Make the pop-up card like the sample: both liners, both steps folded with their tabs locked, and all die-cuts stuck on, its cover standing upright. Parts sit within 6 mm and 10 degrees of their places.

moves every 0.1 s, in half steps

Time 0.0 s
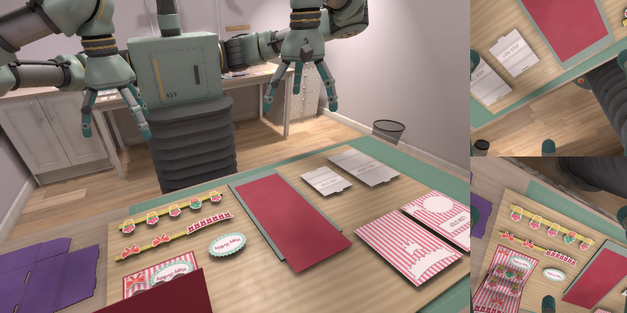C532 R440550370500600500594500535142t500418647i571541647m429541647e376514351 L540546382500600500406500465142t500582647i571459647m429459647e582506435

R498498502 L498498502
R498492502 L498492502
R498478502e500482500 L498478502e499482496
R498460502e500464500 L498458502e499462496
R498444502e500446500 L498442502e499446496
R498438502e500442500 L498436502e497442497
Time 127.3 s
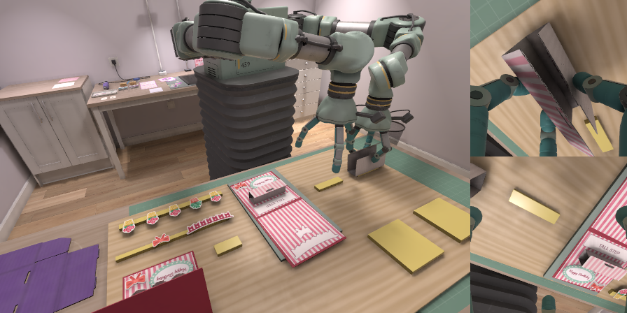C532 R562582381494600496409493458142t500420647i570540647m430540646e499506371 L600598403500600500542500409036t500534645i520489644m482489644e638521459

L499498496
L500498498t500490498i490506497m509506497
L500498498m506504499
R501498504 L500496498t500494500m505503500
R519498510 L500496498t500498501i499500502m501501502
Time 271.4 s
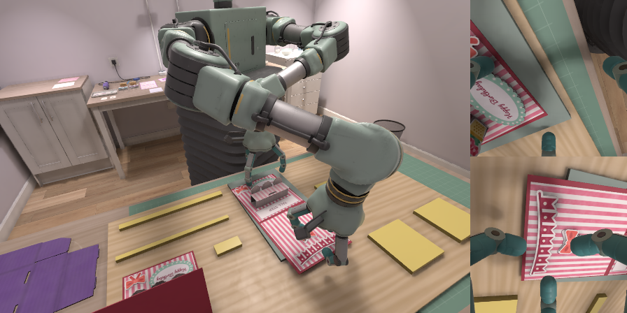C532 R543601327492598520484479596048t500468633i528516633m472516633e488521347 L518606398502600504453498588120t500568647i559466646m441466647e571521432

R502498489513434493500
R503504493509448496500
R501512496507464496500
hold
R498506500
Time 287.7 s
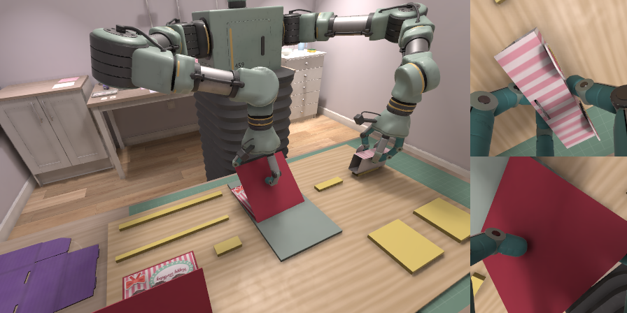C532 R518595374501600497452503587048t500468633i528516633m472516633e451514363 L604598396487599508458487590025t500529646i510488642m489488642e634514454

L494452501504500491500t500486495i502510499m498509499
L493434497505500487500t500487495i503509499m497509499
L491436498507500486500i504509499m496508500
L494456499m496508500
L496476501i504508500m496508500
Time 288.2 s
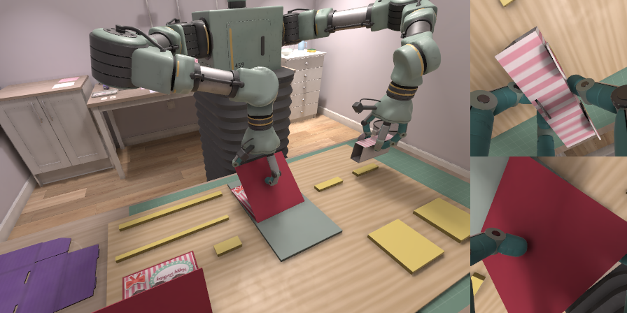C532 R517595374501600497452503587048t500468633i528516633m472516633e451514363 L603587396495599511457488590026t500529646i512488642m487488642e631505451

Lt500487495i505508500m495508500
hold
Lt500488496i497505498m503505498
R500496500502500502500
R504488491512500506500 L498498502
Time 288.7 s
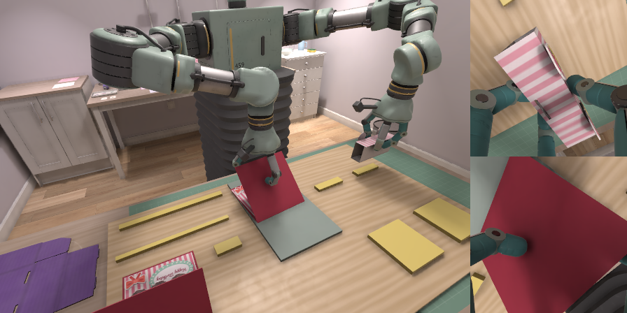C532 R518595374501600498452502588048t500468633i528516633m472516633e451514363 L603586396495599511457488590028t500529646i514488643m486488643e631505451

R510478479524502513500
R519466465535502521500
R527458455547504526500
R531456448551502527500
R533460445549502526500
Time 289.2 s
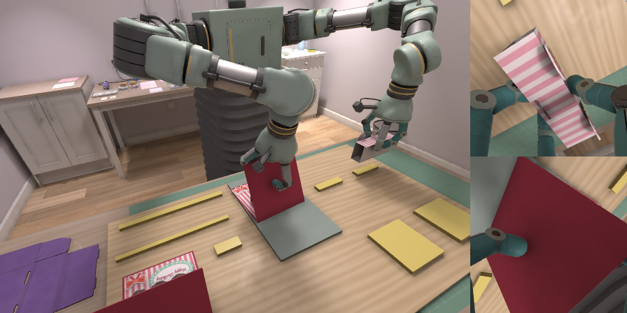C532 R522588365484594529456467584048t500468633i528516633m472516633e462511362 L603587396495599511457488590028t500529646i513488643m486488643e631505451

R534466443539500520500
R534470441526500515500
R528476442509496504500
R520480444494492493500
R500488445479482482500
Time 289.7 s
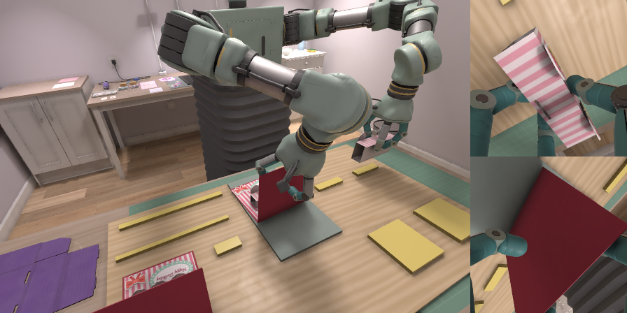C532 R528582353479589540456455577048t500468633i528516633m472516633e482510365 L603587396495599511457488590028t500529646i513488643m486488643e631505451

R484496446473474473500
R474502450475464471500
R473504455481456471500
R475502463492446475500
R477502470503436479500
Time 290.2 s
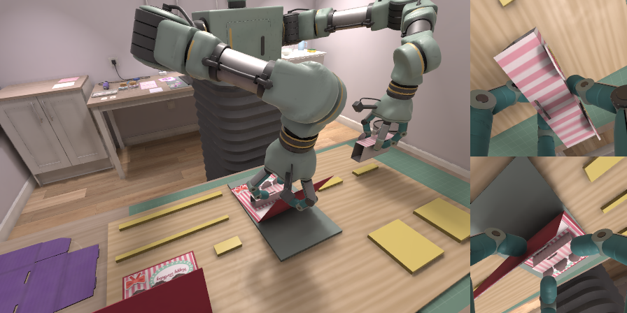C532 R524583341488597522426477563048t500468633i528516633m472516633e472507363 L603586396495599511457488590028t500529646i513488643m486488643e631505451

R480502476508430482500
R480502476511428483500 Li499506498m502506498
R480502476511428485500
R478500476511428485500
R481500478511428485500
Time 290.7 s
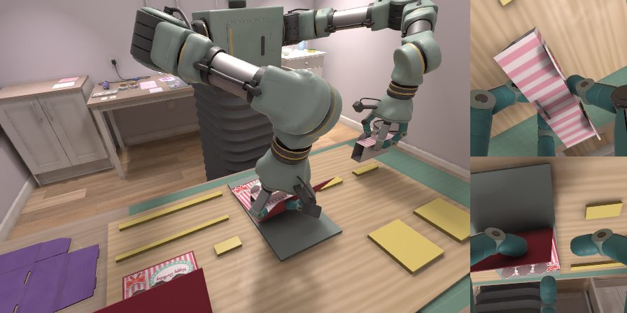C532 R519584336488596524402485513048t500468633i528516633m472516633e471508363 L603587396495599511457488590028t500529646i514488643m486488643e631505451

R479500478511432485500
R484500483509442488500
R487500489506456490500
R492500494503474493500
hold
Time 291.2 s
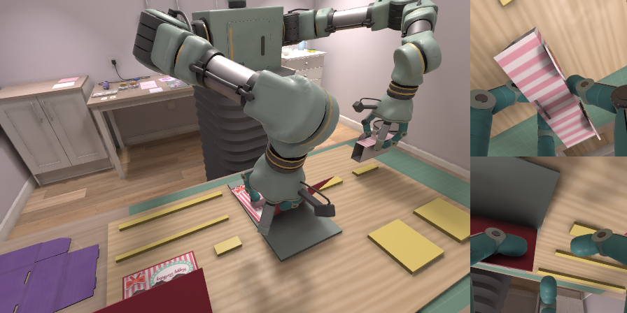C532 R517585332487596524403493477048t500468633i528516633m472516633e473509363 L603587396495599511457488590028t500529646i514488643m486488643e631505451

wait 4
R497496505
hold
hold
hold
L477498491
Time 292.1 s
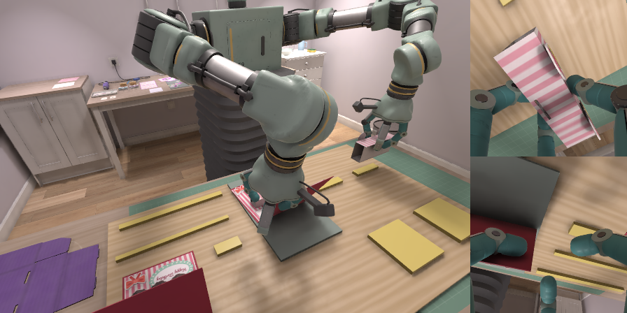C532 R516585332487596524403493477048t500468633i528516633m472516633e472509363 L603587396495599511457488590028t500529646i514488643m486488643e631505451

L450498477500498500500
R497498503 L412498457
L384498440500496500500
L366496432
L359498430500496500500
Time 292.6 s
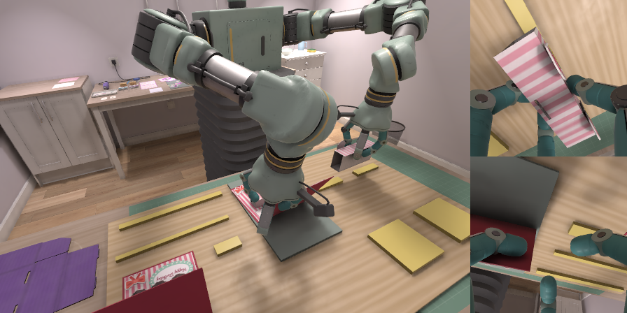C532 R516585332487596524403493477048t500468633i528516633m472516633e472509363 L581587384495599512456487589028t500529646i514488643m486488643e620506438

L361498431498496500500
L368498434498496500500
L377498440
L385500446
L392500451
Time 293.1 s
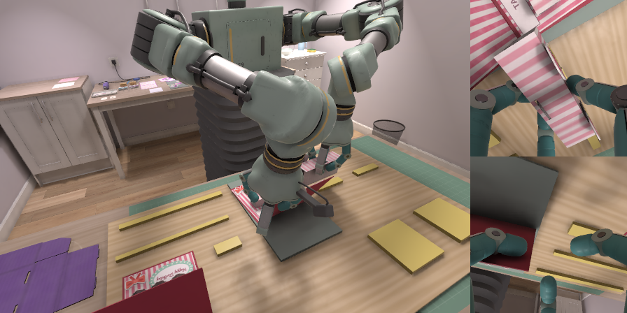C532 R516585332487596524403493477048t500468633i528516633m472516633e472509363 L553587370495599511454487588028t500529646i514488643m486488643e597509422

L395500454
L398500456
L400502457
L413500460
L429500469
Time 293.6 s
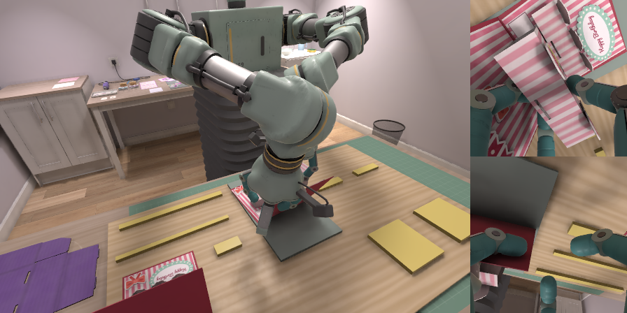C532 R516585332487596524403493477048t500468633i528516633m472516633e472509363 L531588360494599511454487588028t500529646i514488643m486488643e573513413

L457498483
hold
hold
hold
hold
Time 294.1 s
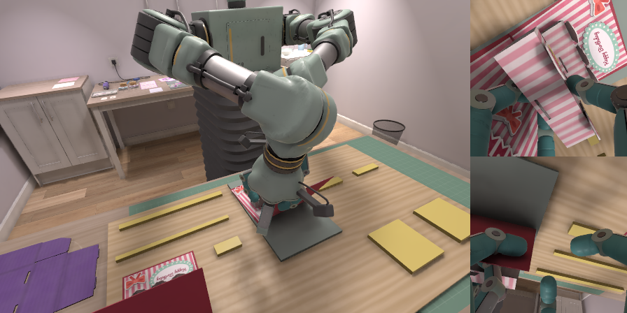C532 R516585332487596524403493477048t500468633i528516633m472516633e472509363 L527588358494599511454488588028t500529646i513488643m486488643e566514412

hold
hold
L501498506
L504498507
hold
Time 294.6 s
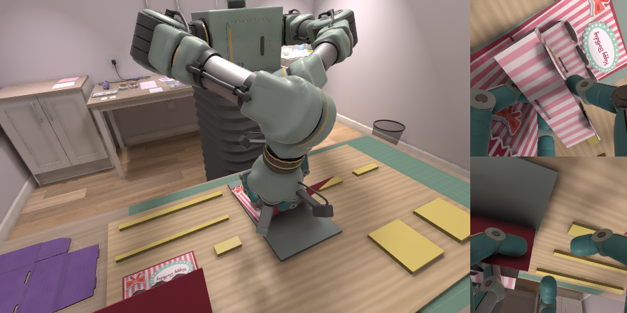C532 R516585332487596524403493477048t500468633i528516633m472516633e472509363 L528588359494599511454488588028t500529646i513488643m486488643e566514412

hold
hold
hold
L501514504
L500532502
L501546504
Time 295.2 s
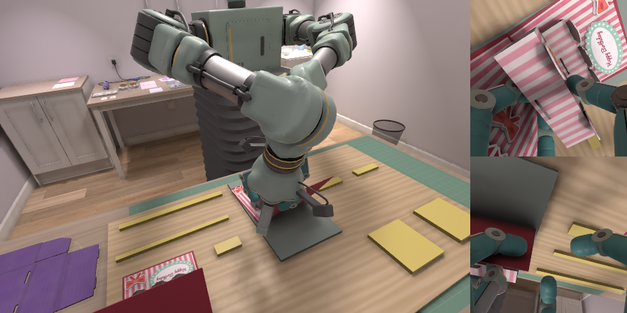C532 R516585332487596524403493477048t500468633i528516633m472516633e472509363 L528592358494599511454488588028t500529646i513488643m486488643e566516412

L499546506
L500538508
L498528509
L499520506
L499514506
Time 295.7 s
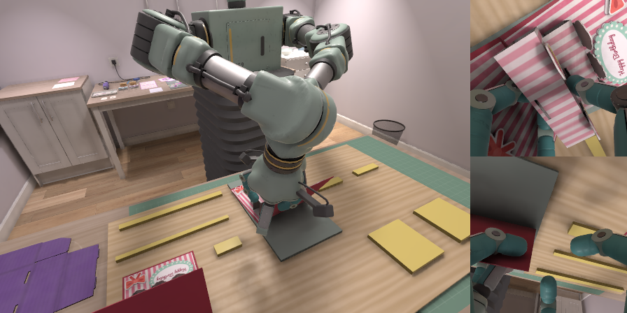C532 R516585332487596524403493477048t500468633i528516633m472516633e472509363 L527599359494599511454488588028t500529646i513488643m486488643e565521412

L501508506
hold
R501498504
L501504504500498498500
hold
hold
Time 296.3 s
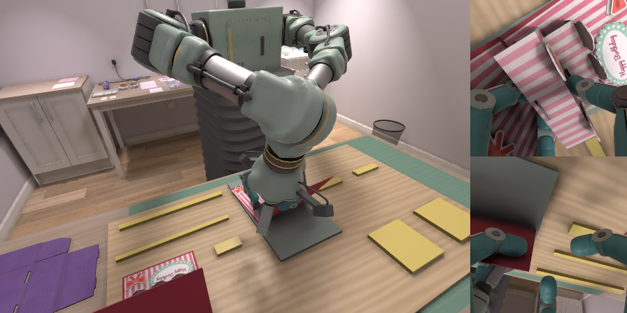C532 R516585332487596524403493477048t500468633i528516633m472516633e472509363 L527600359495599511453488587028t500529646i513488642m486488643e564522412

hold
L501502506t500494498i499503499m501503499
L501500506t500499500i499500500m501500500
L501498506t500502500i501499500m499499500
L501496506t500503500i503499500m497499500
L501494506t500504500i504499501m496499501
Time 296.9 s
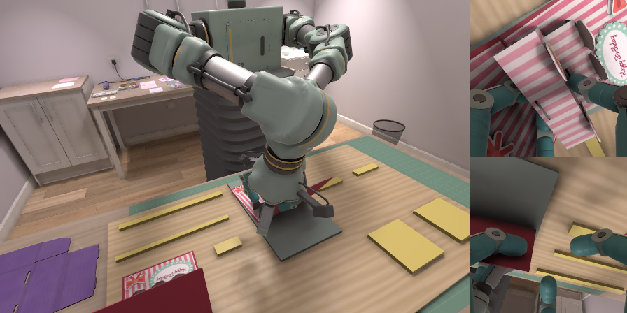C532 R516585332487596524403493477048t500468633i528516633m472516633e472509363 L527600359495599511453488587032t500532646i515487642m485486643e565522412

L501492506t500507500i512495502m488495502
L501488504t500507500i515494503m485494503
L502484500i514495503m486495503
L504476499i510497502m490498502
L504470499
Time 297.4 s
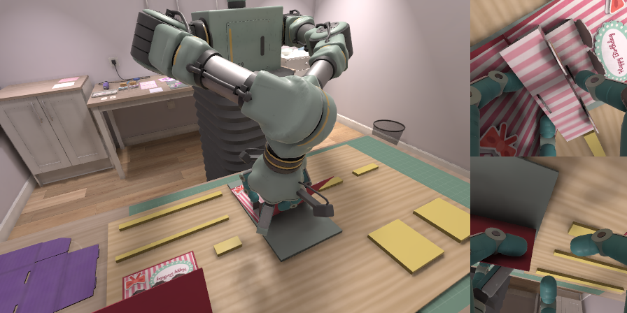C532 R516585332487596524403493477048t500468633i528516633m472516633e472509363 L528597358495599511453488587060t500540646i532481646m468481646e565521412

L502462502
L501458504i502500500
L497462513m499499500
L493470522
L488486529
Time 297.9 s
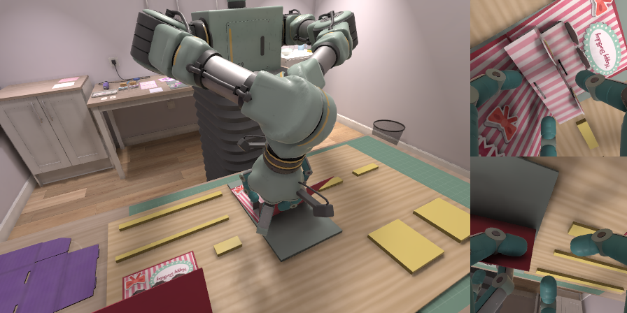C532 R516585332487596524403493477048t500468633i528516633m472516633e472509363 L527590360495599511453488587063t500540646i534480646m466480646e566515412

L488498529
L491508523
L495512513
L499514506
L501512504
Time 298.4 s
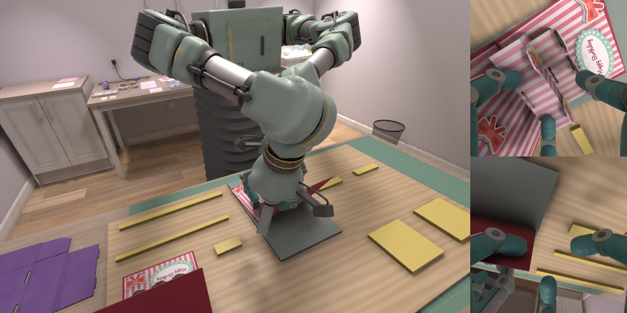C532 R516585332487596524403493477048t500468633i528516633m472516633e472509363 L525592363495599511453488587063t500540646i534481646m466480646e569515412

hold
Li500499501
hold
hold
L501484506i501499501
L504464507i501498501m500499501
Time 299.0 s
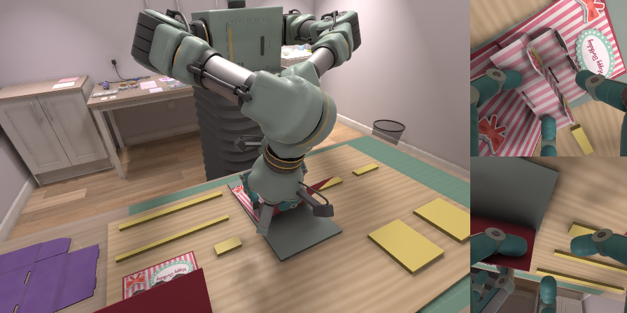C532 R516585332487596524403493477048t500468633i528516633m472516633e472509363 L525591363495599510453489588063t500540646i534480647m466480646e569515412

L515444513
L532438523i499500500
R499496506500500500500 L558448538i500501500
L579462550m500501500
L594472554e605480536
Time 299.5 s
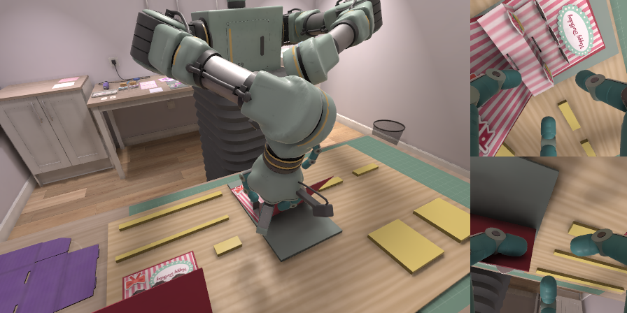C532 R516585332487596524403493477048t500468633i528516633m472516633e472509363 L536581369495599510453489587064t500540646i535480647m465480647e580506415

L597476556
L595478556
L593478557
L593478557
R499496504 L591478555
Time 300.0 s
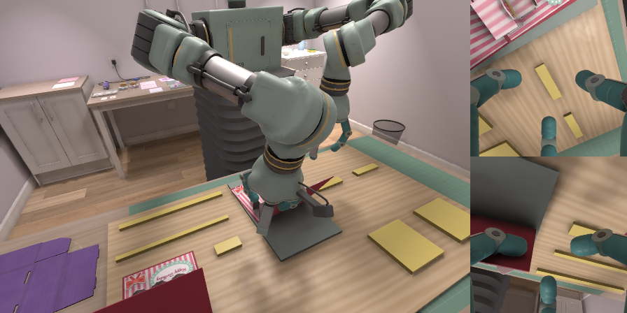C532 R516585332487596524403493477048t500468633i528516633m472516633e472509363 L557576380495599510453489588064t500540646i535480647m465480647e603501426

L577482548
L560486538
L536490523
hold
hold
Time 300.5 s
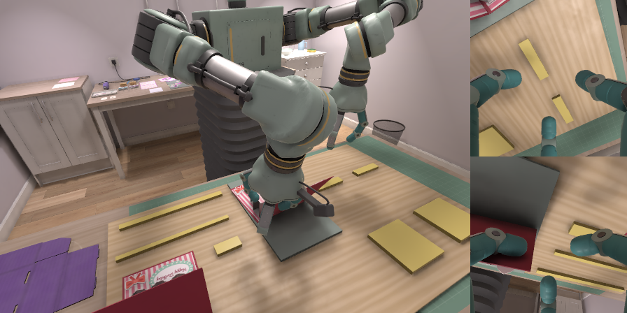C532 R516585332487596524403493477048t500468633i528516633m472516633e472509363 L567574386495599511453488587064t500540646i535480647m465480647e613498434

hold
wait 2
L498498502
hold
hold
R502496508498512502500
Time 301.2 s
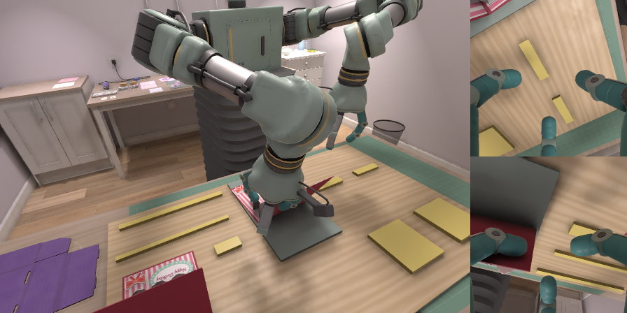C532 R516585332487596524403493477048t500468633i528516633m472516633e472509363 L567574386495599511453488587064t500540646i535480647m465480647e613498433

R505494513495526507500
R511494522492546510500
R514492527491558512500
R516492533489568515500
R516490533489570517500
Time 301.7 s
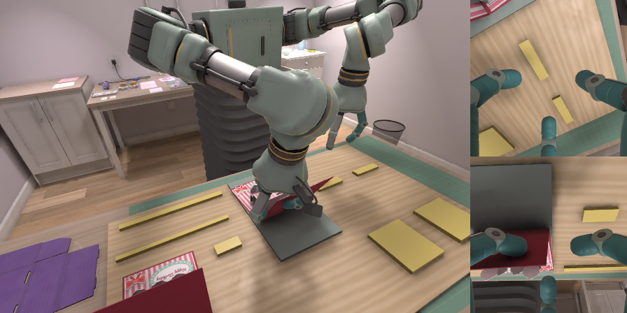C532 R519584336488596523403484516048t500468633i528516633m472516633e471508363 L567574386495599511453488587064t500540646i535480647m465480647e613498433

R516490533489572517500
R518490533489572515500
R518492533489572515500
R516492533489570515500
R514492534491560514500
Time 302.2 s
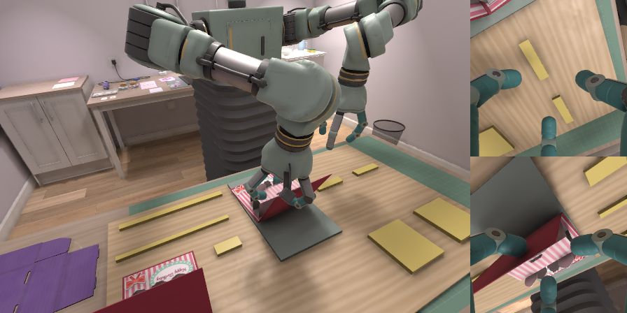C532 R523583343489597522427477565048t500468633i528516633m472516633e469507363 L567574386495599511453488587064t500540646i535480647m465480647e613498433

R512488536492548512500
R512486542495536507500
R511484547495528505500
R510484551497524505500
R508484552497522505500
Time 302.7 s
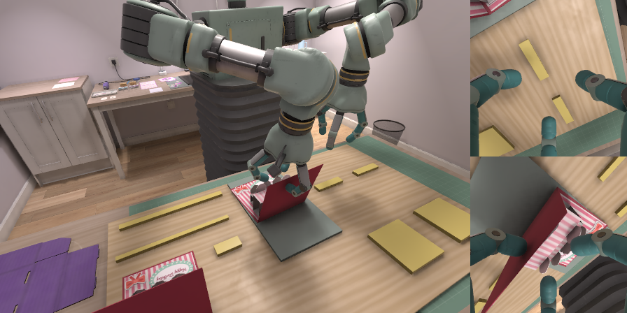C532 R526580352489597521448476582048t500468633i528516633m472516633e468505363 L567574386495599511453488587064t500540646i535480647m465480647e613498433

R504486546499518504500
R499488539499514504500
R495492532
R492494527
R491494523
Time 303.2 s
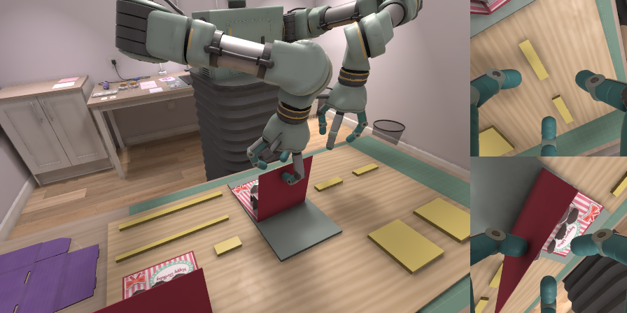C532 R525579359488597521455476586048t500468633i528516633m472516633e466504363 L567574386495599511453488587064t500540646i535480647m465480647e613498433

R490494521
R493496516
hold
R499498504
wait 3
R502498500
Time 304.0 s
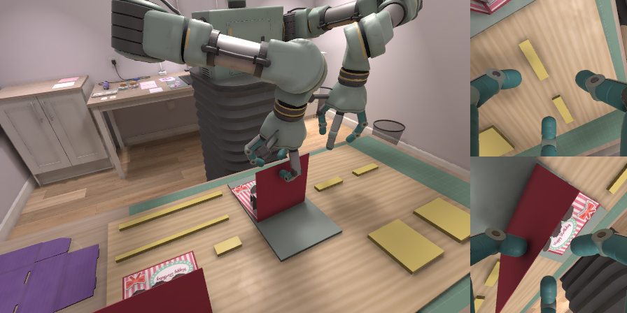C532 R524578361488597522455475586048t500468633i528516633m472516633e464503363 L567574386495599511453488587064t500540646i535480647m465480647e613498433

R505498495
R506498490
R506498490
hold
R502498500
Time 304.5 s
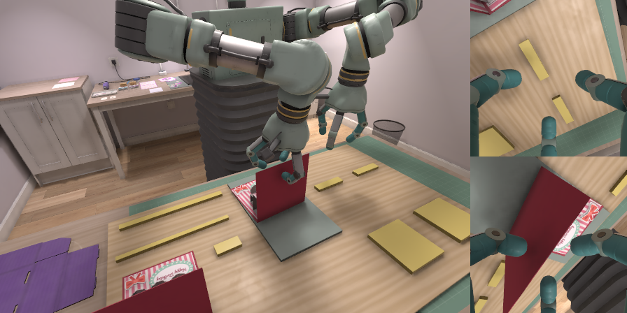C532 R525578359488597522455475586048t500468633i528516633m472516633e466504363 L567574386495599511453488587064t500540646i535480647m465480647e613498433

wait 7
R500496502
hold
hold
hold
R500482502
R500466502
R500452500
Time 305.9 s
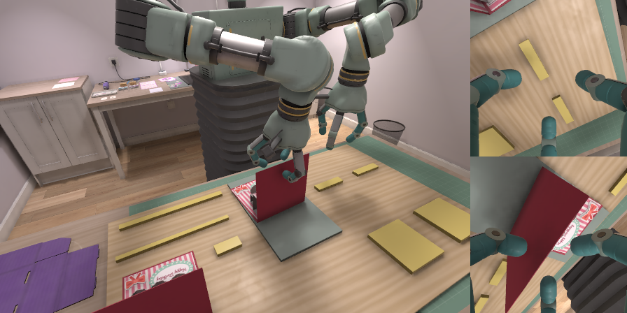C532 R526576359488597522455475586048t500468633i528516633m472516633e466502363 L567574386495599511453488587064t500540646i535480647m465480647e613498433

R500446500
R500436500498500498500
R500426502495500497500
R500426502495500497500
R500436502495500497500
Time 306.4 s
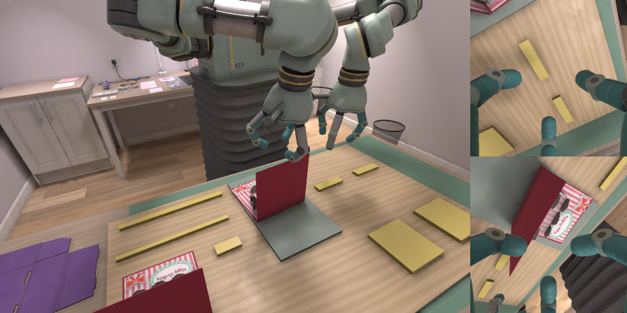C532 R526562358490598520454478586048t500468633i528516633m472516633e464494365 L567574386495599511453488587064t500540646i535480647m465480647e613498433

R500458502
hold
hold
hold
hold
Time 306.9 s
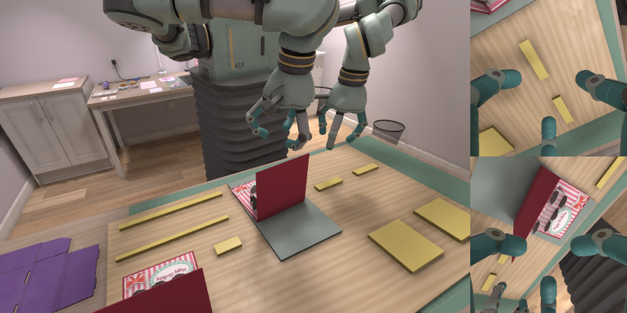C532 R526557358490598518454479586048t500468633i528516633m472516633e464491366 L567574386495599511453488587064t500540646i535480647m465480647e613498433

hold
hold
hold
hold
hold
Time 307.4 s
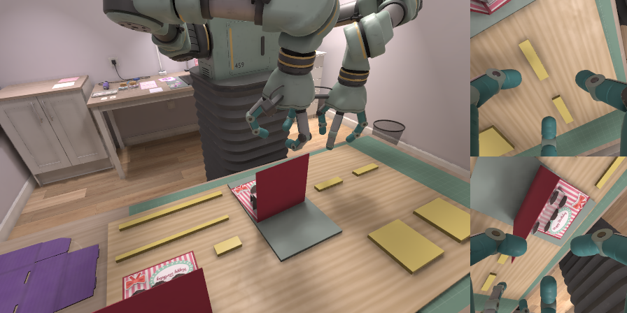C532 R526558358490598518454479586048t500468633i528516633m472516633e464491366 L567574386495599511453488587064t500540646i535480647m465480647e613498433

hold
hold
hold
hold
hold
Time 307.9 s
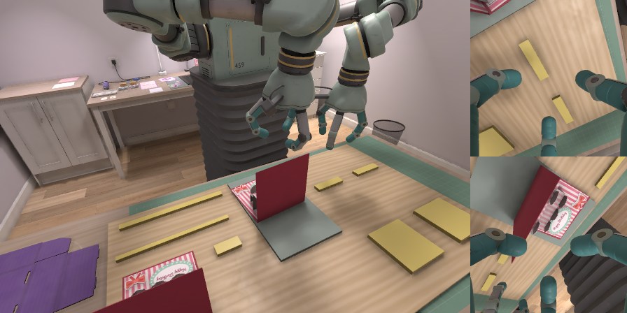C532 R526558358490598518454479586048t500468633i528516633m472516633e464491366 L567574386495599511453488587064t500540646i535480647m465480647e613498433

done
